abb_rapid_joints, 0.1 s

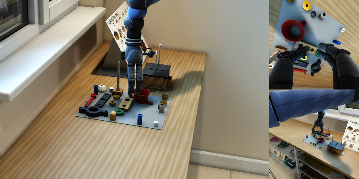R joints 99 21 -112 94 -63 15 43, 770 12 89, -10 17 -98, -50 84 20, 27, tips 0 -25 177, 15 24 178, -15 25 178. Torso joints 645. Base. Camera 261 1483 814, 29 -86 -42, -94 -35 6
MoveAbsJ [98.8,21.1,-111.9,93.8,-63.1,15.0,43.2], vmax, fine, tool0;
g_MoveTo 27.4;
Set_thumb [0.0,-25.2,177.0];
Set_index [15.2,24.5,178.2];
Set_middle [-15.2,24.8,178.2];
Set_torso [644.8];
Set_base [0.0,0.0,0.0];

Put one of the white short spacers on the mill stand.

MoveAbsJ [100.2,18.5,-112.4,98.1,-63.8,12.6,46.5], vmax, fine, tool0;
g_MoveTo 24.2;
Set_thumb [0.0,-21.8,176.1];
Set_index [15.2,22.1,177.8];
Set_middle [-15.2,22.4,177.7];
Set_torso [640.5];
